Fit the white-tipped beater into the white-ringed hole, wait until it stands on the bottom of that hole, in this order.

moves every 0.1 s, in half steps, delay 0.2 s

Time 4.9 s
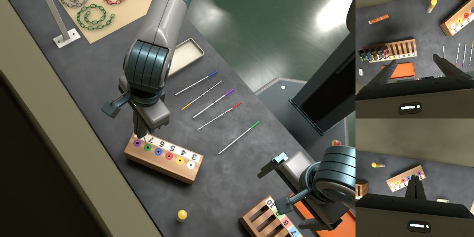C568 R482679313488598487442503581002e518623402 L566676273500600500441500581128e642628242

R598476463
R606488461501500504500
R606492461
R599500465500500502500
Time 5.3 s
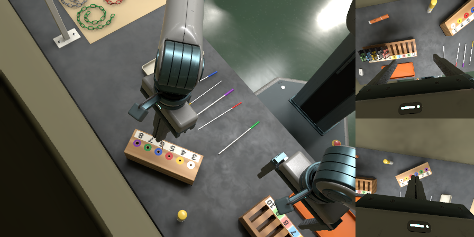C568 R496671307485598488441502581002e519619399 L566676273500600500441500581128e642628242

R587508468
R559518479
R533524490500500500500
R510524500
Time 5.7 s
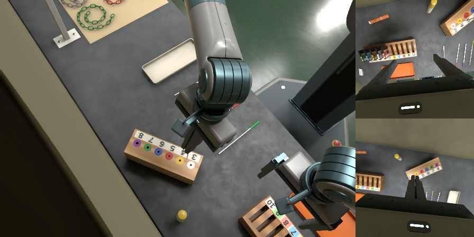C568 R513671301484598488441500581002e522618394 L566676273500600500441500581128e642628242

R503518503
hold
hold
hold
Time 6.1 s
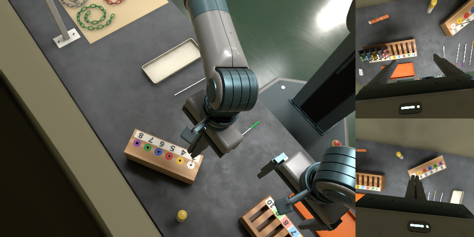C568 R515675300484598488442500581002e522620392 L566676273500600500441500581128e642628242

R500514502
R499528502
R499532502
R500524502
R503512503
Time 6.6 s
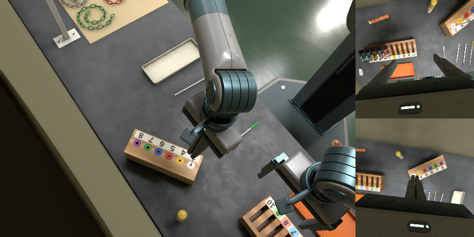C568 R515677300484598488442500581002e522622393 L566676273500600500441500581128e642628242

R503506503
hold
hold
R500498502
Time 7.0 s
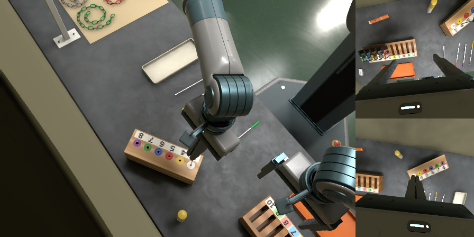C568 R515681300484598488442500581002e522624393 L566676273500600500441500581128e642628242

hold
R500498502
R500500502
R500504502
R500508502
R500508502
R503508503
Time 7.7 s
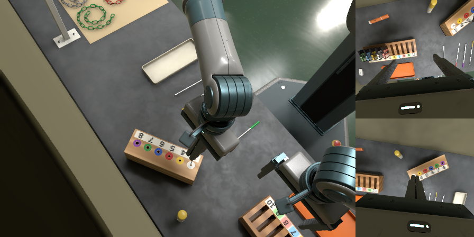C568 R514682300484598488442500581002e522624393 L566676273500600500441500581128e642628242

hold
R500502502
hold
hold
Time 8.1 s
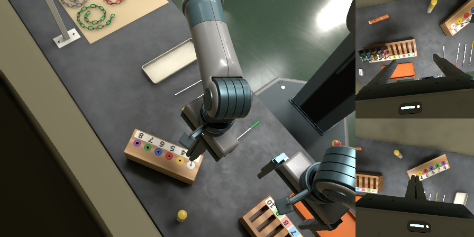C568 R515684300484598488442500581002e521625393 L566676273500600500441500581128e642628242

hold
R503512503
R503528503
R501542504
